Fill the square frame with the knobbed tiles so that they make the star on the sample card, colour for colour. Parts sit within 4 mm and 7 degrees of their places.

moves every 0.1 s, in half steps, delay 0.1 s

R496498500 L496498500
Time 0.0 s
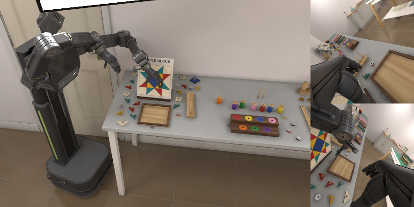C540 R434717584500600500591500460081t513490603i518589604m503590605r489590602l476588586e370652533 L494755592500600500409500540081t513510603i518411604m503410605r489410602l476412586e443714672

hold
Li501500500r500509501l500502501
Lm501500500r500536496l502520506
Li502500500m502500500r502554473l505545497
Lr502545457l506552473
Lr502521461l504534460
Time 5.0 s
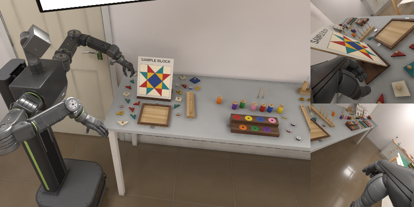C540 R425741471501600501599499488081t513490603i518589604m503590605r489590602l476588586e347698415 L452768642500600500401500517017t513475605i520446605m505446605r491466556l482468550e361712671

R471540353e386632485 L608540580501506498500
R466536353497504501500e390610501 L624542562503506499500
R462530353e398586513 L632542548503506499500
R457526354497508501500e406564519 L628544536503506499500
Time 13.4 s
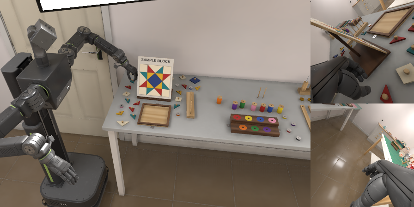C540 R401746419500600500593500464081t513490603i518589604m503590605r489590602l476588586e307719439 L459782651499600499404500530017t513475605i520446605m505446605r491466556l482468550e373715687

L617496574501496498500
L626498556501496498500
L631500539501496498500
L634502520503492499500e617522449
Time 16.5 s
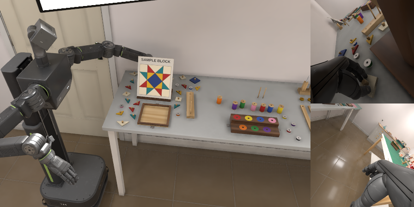C540 R401746419500600500593500464081t513490603i518589604m503590605r489590602l476588586e307719439 L508796657500600500401500515014t513474605i520448605m505448606r491466556l482468550e415729663

Lt500494500i500504501m500506500
L500504500t500494500m500505500
Lt500494500i500505500m500501500
Lt500495499i500503499m500502499
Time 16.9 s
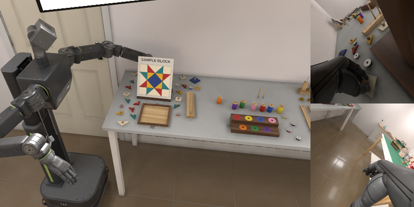C540 R401746419500600500593500464081t513490603i518589604m503590605r489590602l476588586e307719439 L508795657500600500401500515007t513471606i520451606m505453606r491466556l482468550e415729663

Lt500491497i499504498m500504498r500500498l501499499
Lt501490496m500505497l501500498
L499502502t501489497i499505499m500506498r500500497
L497496501t501489497i499505499l500500498
L498490499r500500498l500500498
L498480499
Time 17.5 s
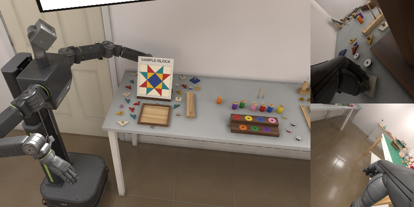C540 R401746419500600500593500464081t513490603i518589604m503590605r489590602l476588586e307719439 L508795657500600500401500515005t513470605i520453606m506453606r492466552l482467547e415729663

L497468501r500500498l501499498e499478508
L488454504500504500500
L474442507500506500500
L451438511500512500500r500499498l500499499
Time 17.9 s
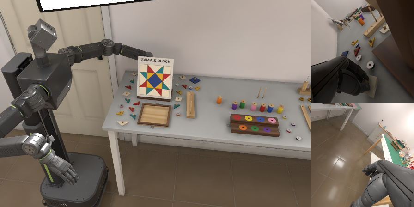C540 R401746419500600500593500464081t513490603i518589604m503590605r489590602l476588586e307719439 L506788657500600500401500517005t513470605i520453606m506453606r492466551l483466545e413725666

L422440517500518500500
L396450517500524500500
L375458513499528502500
L363468504499528502500
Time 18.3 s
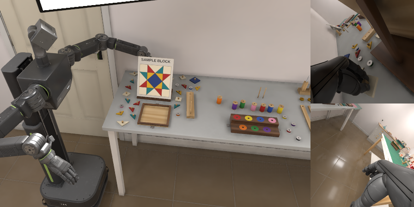C540 R401746419500600500593500464081t513490603i518589604m503590605r489590602l476588586e307719439 L493781659501600501404500527005t513470605i520453606m506453606r492465549l482466545e399720677

L357472491499528502500
L358478474497526501500
L360482458497522501500
L366486441497520503500
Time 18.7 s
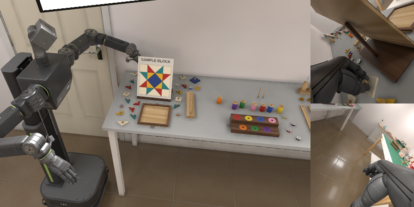C540 R401746419500600500593500464081t513490603i518589604m503590605r489590602l476588586e307719439 L471777657501600501409501540005t513470605i520453606m506453606r492465549l482466545e380716685

L377490424499520504500
L395492407499520504500
L416496392499520502500
L444500379499520502500
